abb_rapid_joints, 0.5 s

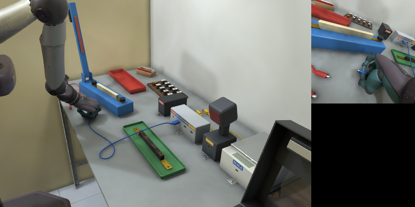R joints 43 72 25 128 -7 -47 -18, 415 -6 -3, 5 27 -96, 98 -19 0, 0, tips 18 36 106, 22 54 108, 7 45 63, -10 43 56, -22 42 51. Torso joints 770. Base. Camera 239 -1046 583, 39 80 -46, 90 -43 0
MoveAbsJ [42.6,71.5,25.1,128.4,-7.1,-46.6,-17.6], vmax, fine, tool0;
g_MoveTo 0.0;
Set_thumb [18.1,35.9,106.0];
Set_index [21.7,53.9,107.8];
Set_middle [6.7,45.2,62.8];
Set_ring [-10.1,43.3,55.8];
Set_little [-21.9,41.8,51.0];
Set_torso [770.5];
Set_base [0.0,0.0,0.0];

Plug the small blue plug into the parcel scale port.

MoveAbsJ [42.6,71.5,25.1,128.5,-7.1,-46.6,-17.6], vmax, fine, tool0;
g_MoveTo 8.5;
Set_thumb [17.7,28.7,106.6];
Set_index [21.4,63.0,108.0];
Set_middle [6.7,44.7,65.8];
Set_ring [-10.2,42.9,56.7];
Set_little [-21.2,41.0,51.7];
Set_base [0.1,0.0,0.0];
